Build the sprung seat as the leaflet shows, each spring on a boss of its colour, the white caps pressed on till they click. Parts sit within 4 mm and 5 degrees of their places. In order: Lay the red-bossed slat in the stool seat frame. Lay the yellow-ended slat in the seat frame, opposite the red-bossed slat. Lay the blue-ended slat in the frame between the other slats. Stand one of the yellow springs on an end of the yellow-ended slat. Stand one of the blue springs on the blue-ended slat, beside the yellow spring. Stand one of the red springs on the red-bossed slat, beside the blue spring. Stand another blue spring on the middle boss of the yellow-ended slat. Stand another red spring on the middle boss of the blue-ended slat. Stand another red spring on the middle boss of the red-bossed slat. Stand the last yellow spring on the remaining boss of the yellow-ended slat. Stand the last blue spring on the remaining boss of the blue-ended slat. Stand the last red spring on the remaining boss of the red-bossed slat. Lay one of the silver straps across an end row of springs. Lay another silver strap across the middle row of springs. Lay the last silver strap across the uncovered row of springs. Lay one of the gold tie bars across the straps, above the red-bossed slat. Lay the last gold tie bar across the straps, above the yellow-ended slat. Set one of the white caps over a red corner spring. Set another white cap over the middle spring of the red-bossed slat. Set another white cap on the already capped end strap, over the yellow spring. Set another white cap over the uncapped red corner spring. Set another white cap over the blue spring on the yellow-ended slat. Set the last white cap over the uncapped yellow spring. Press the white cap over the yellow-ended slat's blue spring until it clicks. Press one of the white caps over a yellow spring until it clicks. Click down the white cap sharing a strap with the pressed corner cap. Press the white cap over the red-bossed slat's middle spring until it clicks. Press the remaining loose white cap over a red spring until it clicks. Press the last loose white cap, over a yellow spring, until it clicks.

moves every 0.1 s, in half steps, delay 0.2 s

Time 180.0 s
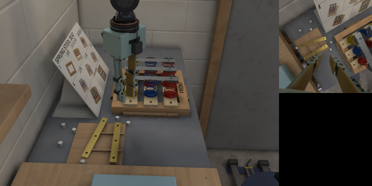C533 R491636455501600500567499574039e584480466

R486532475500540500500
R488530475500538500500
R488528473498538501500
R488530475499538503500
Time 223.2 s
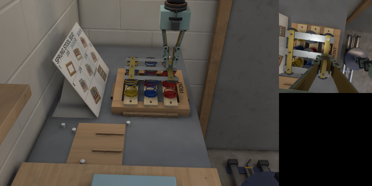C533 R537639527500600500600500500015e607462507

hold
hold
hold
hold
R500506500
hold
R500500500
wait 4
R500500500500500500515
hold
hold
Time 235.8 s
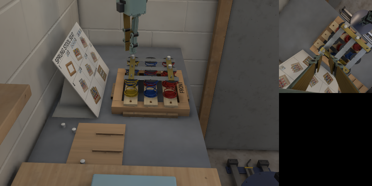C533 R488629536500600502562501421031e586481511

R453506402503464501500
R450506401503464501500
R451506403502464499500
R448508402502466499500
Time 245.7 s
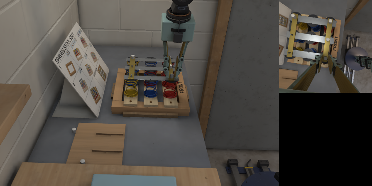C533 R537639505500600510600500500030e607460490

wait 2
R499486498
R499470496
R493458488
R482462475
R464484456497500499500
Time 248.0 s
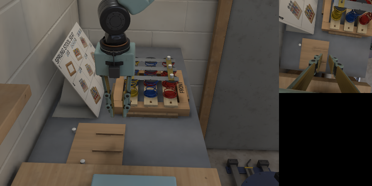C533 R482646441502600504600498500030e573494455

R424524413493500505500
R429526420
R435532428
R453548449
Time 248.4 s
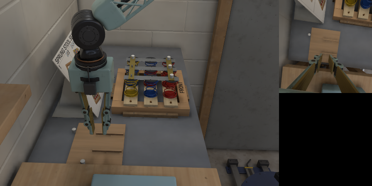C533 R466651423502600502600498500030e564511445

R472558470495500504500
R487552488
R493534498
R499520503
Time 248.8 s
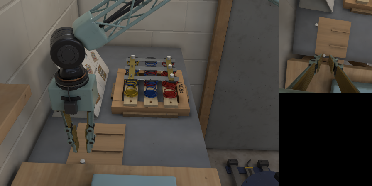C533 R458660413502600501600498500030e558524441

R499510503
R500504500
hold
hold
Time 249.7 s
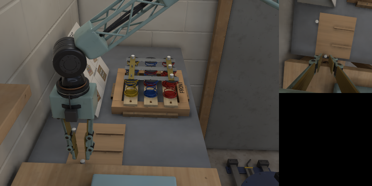C533 R458666413500600500600500500030e557525441

R502516499
R500510500
hold
R500502500501500502470
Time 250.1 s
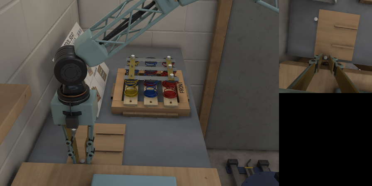C533 R458671413500600500600500500030e556528441

hold
hold
hold
hold
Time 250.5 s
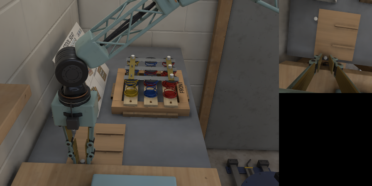C533 R458671413499600500600501500030e557527440

hold
hold
hold
hold
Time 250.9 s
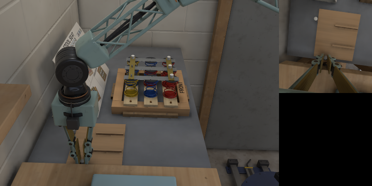C533 R458671413499600500600501500015e556527440

hold
R500484500
R501466502
R504442511
R507432525
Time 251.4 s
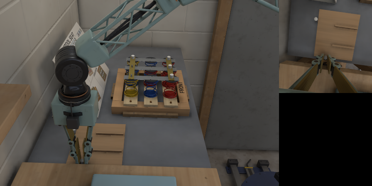C533 R458668413499600500600501500014e557525441

R516432554
R525444578
R530458598
R533464605
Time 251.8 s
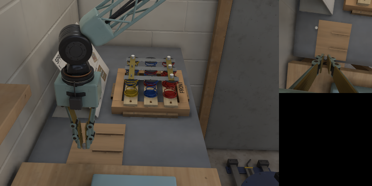C533 R461655423498600500600502500014e562513447

R534470607
R534470607
R534470607
R534470607
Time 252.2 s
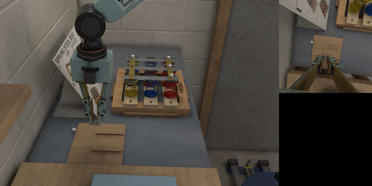C533 R468648445498600499600502500014e568500461

R534470607
R534470607
R532468608
R532468608
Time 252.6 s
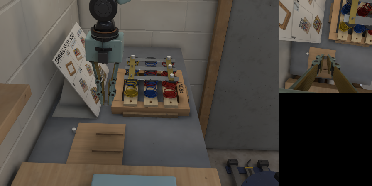C533 R475642467498600499600502500014e574491473

R532470608
R535472609
R535470609
R534470607
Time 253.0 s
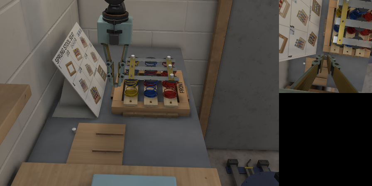C533 R482636489498600499600502500014e580483486

R532468608
R533470605
R531472599
R527478588
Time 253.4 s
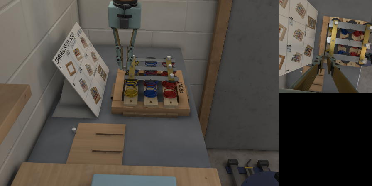C533 R489629511499600499600501500014e586478498

R520498569
R514516548
R507528525
R503530507
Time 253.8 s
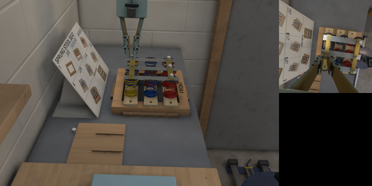C533 R494628526499600499600501500014e589476506

R500526500
R499518498
R500510500
R500506500
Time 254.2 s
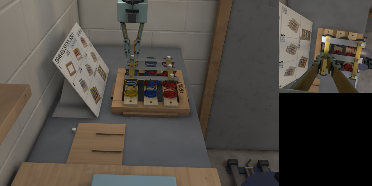C533 R494633527500600500600500500014e587479506

hold
hold
hold
hold
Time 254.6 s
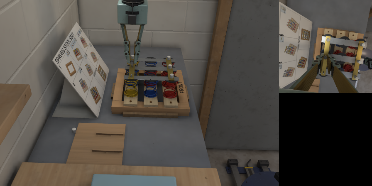C533 R494634527500600500600500500014e587479506

R499502498
R501506497
R501510497
R500510500
R498510501
R500512500
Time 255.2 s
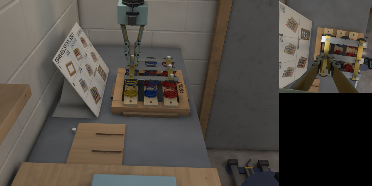C533 R494635527500600500600500500014e586480506

R500510500
R500508500
hold
hold
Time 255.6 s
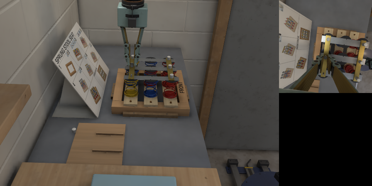C533 R494637527500600500600500500014e585480507

hold
R500502500500498500515
hold
R500502500500500500500
hold
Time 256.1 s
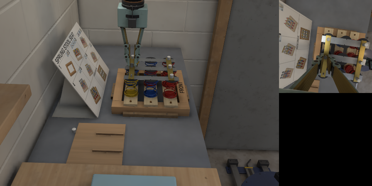C533 R494638527499600500600501501023e585480507

hold
hold
hold
R500486500
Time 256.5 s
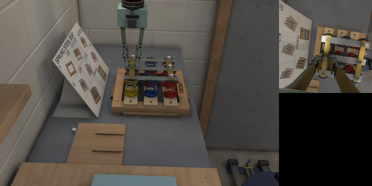C533 R494638527500600500600500500030e585481507

R499470496
R490458485
R477462468
R463482448
R455502431
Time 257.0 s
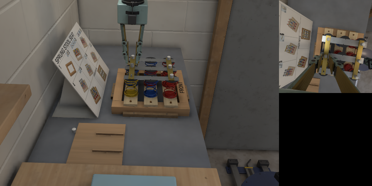C533 R492631524499600500600501500030e587478504

R446516420
R441518411
R440520409
R440520409
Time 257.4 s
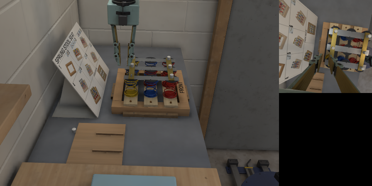C533 R483632511500600500600500500030e580484496

R440520409
R439518407
R438520410
R440520409
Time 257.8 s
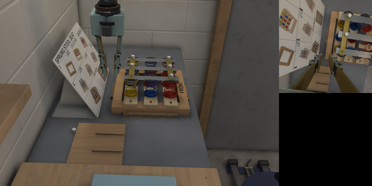C533 R469636489501600501600499500030e571494485

R438520410
R438518410
R436518415
R434520420
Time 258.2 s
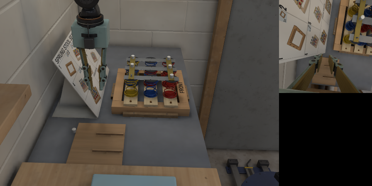C533 R458639473501600501600499500030e563506475

R434528433
R444540448
R463558471
R481576488
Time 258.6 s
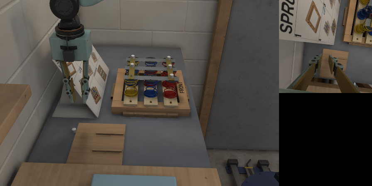C533 R445644457501600501600499500030e554522466

R493580498
R498574501
R501552502499500503500
R501534502
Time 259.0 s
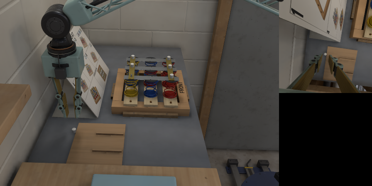C533 R441659454501600500600499500030e550532465

R501518502
R500510500
R500504500
hold
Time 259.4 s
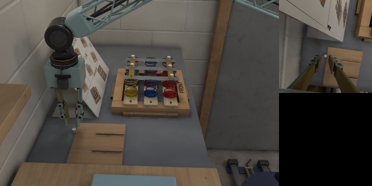C533 R441665455500600500600500500030e549534465

hold
R500512500
R500526500
R500534500
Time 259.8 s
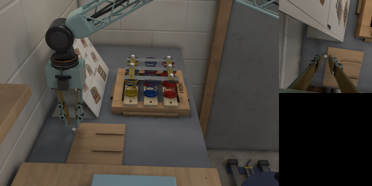C533 R441666455500600500600500500030e549534465

R500528500
R500516500
R500510500
hold
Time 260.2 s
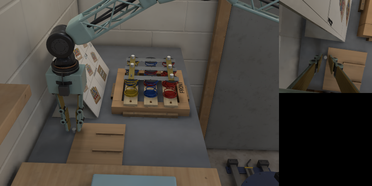C533 R441672455500600500600500500030e548537465

R500502500500500500470
R500500500
hold
hold
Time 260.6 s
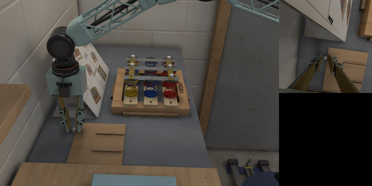C533 R441673455500600500600500500029e548538465

hold
hold
hold
hold
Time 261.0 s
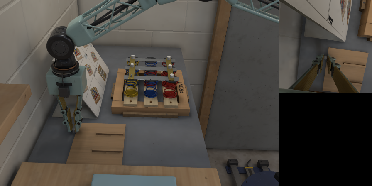C533 R441672455500600500600500500015e548537465

R500486500
R501470502
R504446505
R510432509
R524416523
R540414538
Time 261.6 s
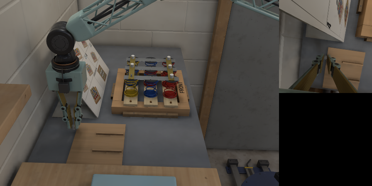C533 R442665455499600500600501500015e550530466

R555426554
R567440565
R574454571
R576456572
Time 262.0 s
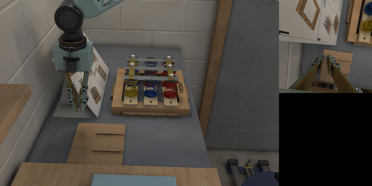C533 R451649464498600500600502500015e560511472

R574458572
R574458572
R574460572
R575460574
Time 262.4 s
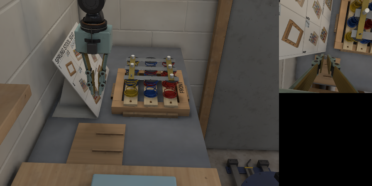C533 R466640478498600499600502500015e571494481

R574460572
R574460572
R570462566
R561468560
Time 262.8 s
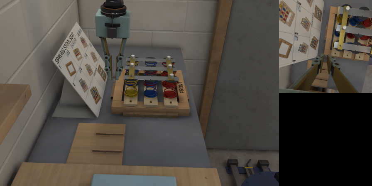C533 R482632493498600499600502500015e583480489

R545490547
R532514533
R515528516
R507530506
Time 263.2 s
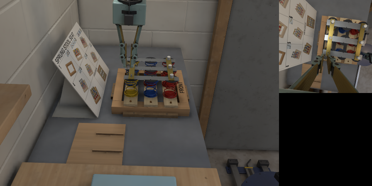C533 R493627505498600499600502500015e590474494

R501524502
R498518501
R500510500
R500506500
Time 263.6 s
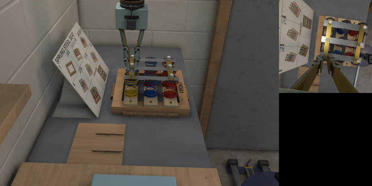C533 R494633506500600500600500500015e587476494

hold
hold
hold
R500502500
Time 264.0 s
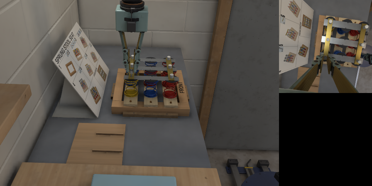C533 R494634506500600500600500500015e587477494

R500504500
R500508500
R500510500
R500512500
R500512500
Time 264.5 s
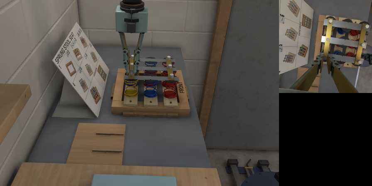C533 R494635506500600500600500500015e586477495

R500512500
R500508500
R500504500
hold
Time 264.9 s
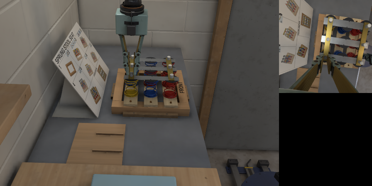C533 R494637506500600500600500500015e585478495

hold
R500502500500500500515
hold
hold
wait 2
